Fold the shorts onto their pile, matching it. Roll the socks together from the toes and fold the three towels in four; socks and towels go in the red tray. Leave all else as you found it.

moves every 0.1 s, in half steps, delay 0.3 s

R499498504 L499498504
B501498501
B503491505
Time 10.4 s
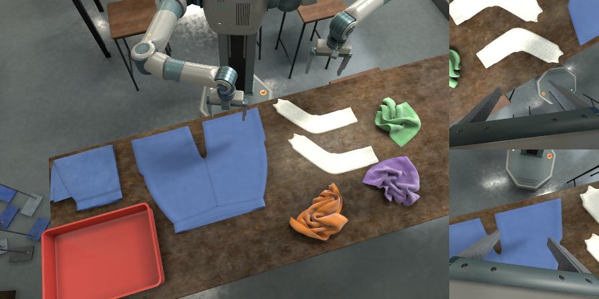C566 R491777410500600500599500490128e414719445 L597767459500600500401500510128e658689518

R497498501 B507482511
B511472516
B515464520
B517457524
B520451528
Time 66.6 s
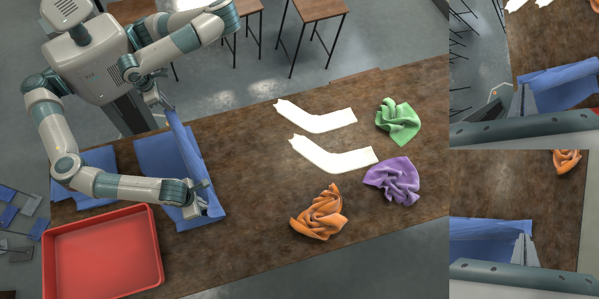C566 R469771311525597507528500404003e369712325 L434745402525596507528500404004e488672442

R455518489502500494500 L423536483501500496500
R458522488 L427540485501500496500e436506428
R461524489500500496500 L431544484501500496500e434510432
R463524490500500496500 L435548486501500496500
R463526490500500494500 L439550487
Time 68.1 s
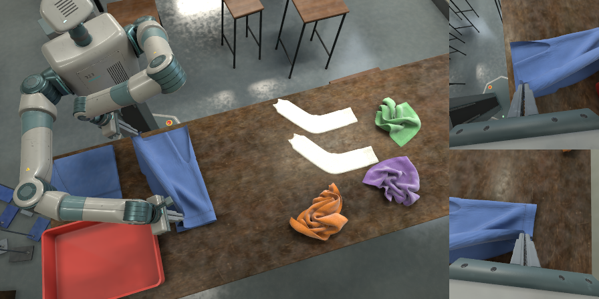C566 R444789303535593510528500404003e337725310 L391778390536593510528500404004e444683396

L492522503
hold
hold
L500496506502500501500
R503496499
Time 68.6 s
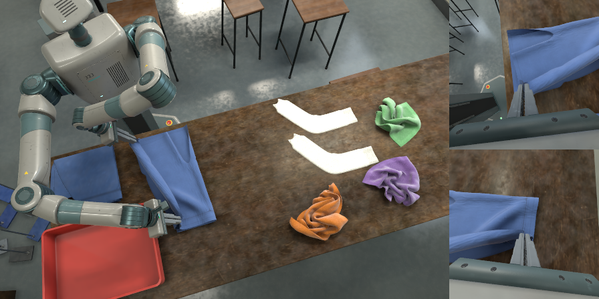C566 R441796302537592511528500404003e332730309 L386790389538592510528499404004e436692389

R504494500 L502492505
R513486501 L516470508
R522474504 L531444514
R527462508 L543426517
R531456510 L546422520
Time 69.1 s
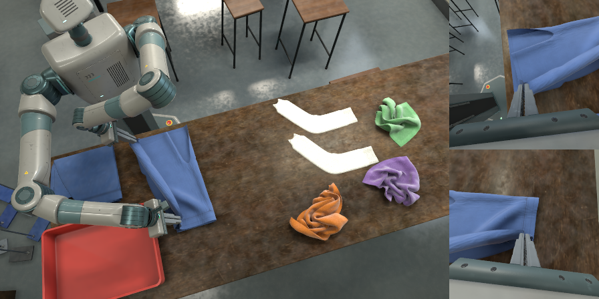C566 R441796302537592511528500404003e332730309 L386790389538592511528499404004e436692389

R533452509 L549424519
R533454509 L551426518
R534456511 L556428517
R536458512 L559432520e562460556
R540462513 L562436522
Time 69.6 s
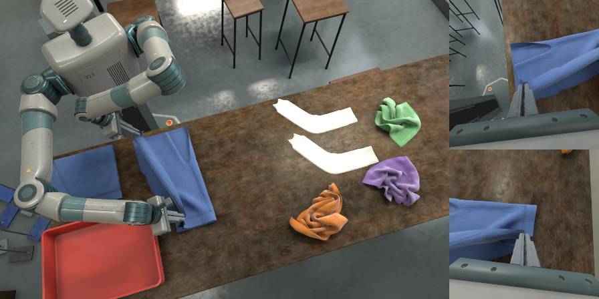C566 R446791303537592511528500404003e337726310 L393778391538592510528499404004e446683397

R540464513 L564440523
R542466514 L566444523
R542468514 L570448523
R544472515 L572452524
R544476515 L574458524
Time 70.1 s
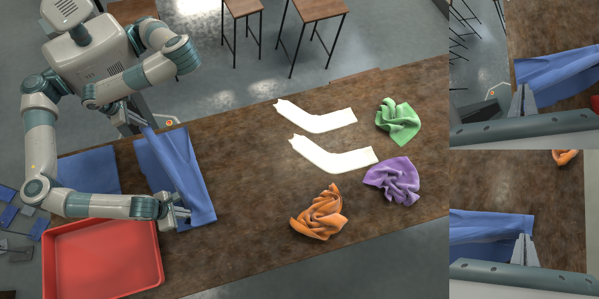C566 R454781306537592511528500404003e345722312 L407762395538592511528500404004e459674409

R543478517 L574464524
R543480517 L574468524e561498569
R543484517501500498500 L574472524e560500568
R544486515 L574476524e557502569
R544490515 L572482524e547492574
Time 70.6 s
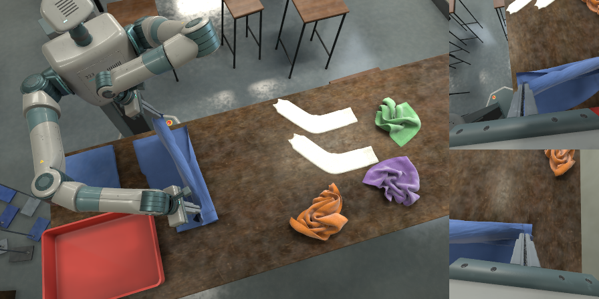C566 R464776308537592511528500404003e355719316 L423753399537592511528500404004e474671423

R542494514498500499500 L572488524e541490578
R542496514 L572492524e542500574
R537496514 L569494522e546514565
R526498510 L547496516
hold
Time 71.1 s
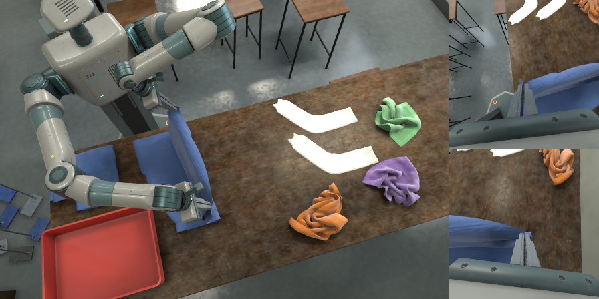C566 R474773311538592511528501404003e365718321 L440748404537592511528500404004e485669440

hold
hold
hold
hold
hold
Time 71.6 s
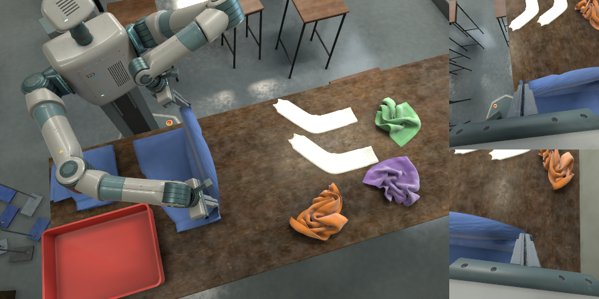C566 R480773313538592511528500404003e371718325 L450748407537592511528500404004e491671449

hold
R499496502
hold
hold
hold
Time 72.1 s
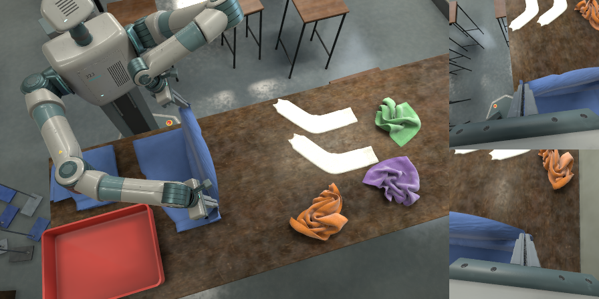C566 R479773313538592511528500404003e371718325 L450748407538592511528500404004e491671449

hold
hold
hold
hold
hold
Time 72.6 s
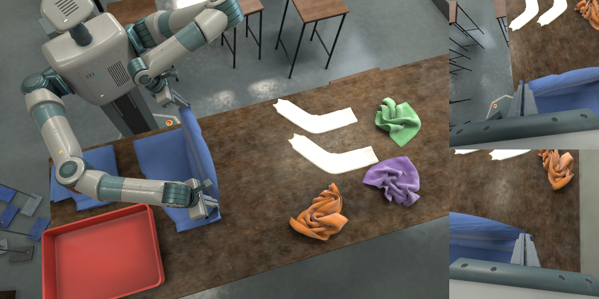C566 R480773313538592511528500404003e371717325 L450748407538592511528500404004e491671449

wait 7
R510498506502500494500 L519496507502500494500e499492513
R522496509504500489500 L542496514504500491500e497480529
R532496512503500486500 L557496520503500486500e502482535
R536492512504500484500 L560494521504500484500e500480534
R535494514504500484500 L560494521505500482500e497480531
R534496511505500482500 L559494520504500484500e499484530
R534494513505500482500 L559494519504500484500e505494526
R534492511504500484500 L559494519504500484500e503492525
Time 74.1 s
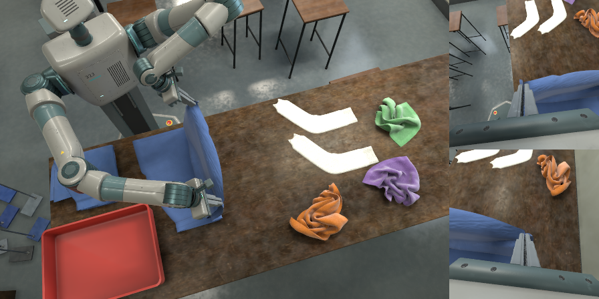C566 R485773315544589513528500404003e372719326 L459747410544589513528500404004e491667455

R534494513504500484500 L559494520505500482500e495486524
R534496513504500484500 L559494520505500482500e498488523
R532494510504502484500 L559492520504500484500e505500521
R531492510504502484500 L554492516505500487500e512508518
R521494506 L538496513504500491500
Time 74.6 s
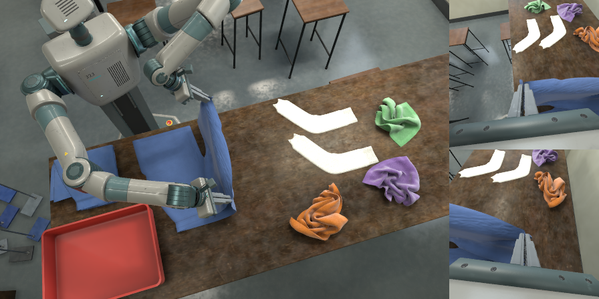C566 R493772317553583516528500404003e374723327 L472747413553583515528500404004e491664462

hold
R499496502
R495496502501500498500
hold
hold
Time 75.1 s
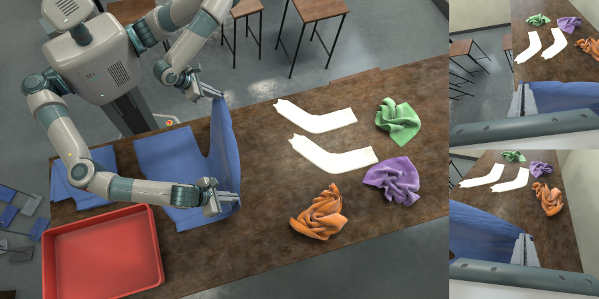C566 R500771319562577517527500404003e375726328 L484746417561577518528500404004e492664467

R497498501
hold
L496496500
hold
L496496499
